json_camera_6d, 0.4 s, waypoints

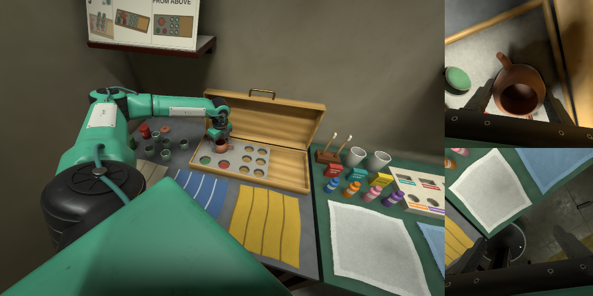R 534 187 268, 0 70 72, 73 49 -47, 110. L -10 -12 831, 0 70 71, 72 -49 48, 77. Base. Head 43 46. Camera 629, 0 -70 -72
{"right": {"position": [0.534, 0.187, 0.268], "rotation": [0.681, -0.525, 0.510, 0.732, 0.489, -0.474], "gripper": 0.110}, "left": {"position": [-0.010, -0.012, 0.831], "rotation": [-0.692, -0.514, 0.508, 0.722, -0.494, 0.485], "gripper": 0.077}, "base": [0.000, 0.000, 0.000], "head": [0.749, 0.801]}

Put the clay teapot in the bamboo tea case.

{"right": {"position": [0.534, 0.187, 0.268], "rotation": [0.681, -0.525, 0.510, 0.732, 0.489, -0.474], "gripper": 0.110}, "left": {"position": [-0.009, -0.012, 0.831], "rotation": [-0.692, -0.518, 0.503, 0.722, -0.489, 0.490], "gripper": 0.090}, "base": [0.000, 0.000, 0.000], "head": [0.749, 0.801]}
